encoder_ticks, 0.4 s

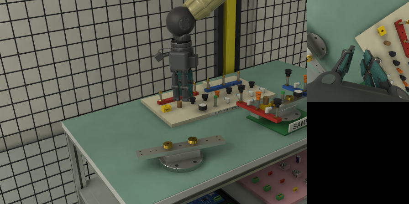R joints 118 10 43 83 -52 -58 40, 831 12 120, 0 0 -100, 17 -98 0, 28. Torso joints 642. Base. Camera 299 936 570, 53 -75 -41, -83 -55 -7
3391,2161,2535,2996,1462,1391,2501,28,642,0,0,2048

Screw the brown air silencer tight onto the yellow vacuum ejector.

3327,2232,2591,2925,1385,1326,2021,28,642,0,0,2048
